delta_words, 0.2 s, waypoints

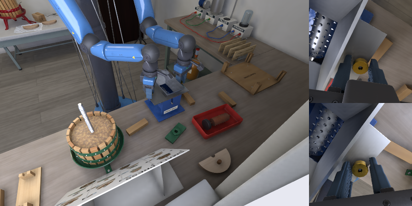R -9 566 587, 0 100 0, -21 0 -98, 34. L 152 567 678, 0 100 0, 68 0 73, 34. Base. Camera 718, 2 74 68, 100 -2 0

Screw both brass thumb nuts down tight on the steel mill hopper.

R away 1 ccw 1 open 7 L up 1 ccw 1 open 7 B500500500
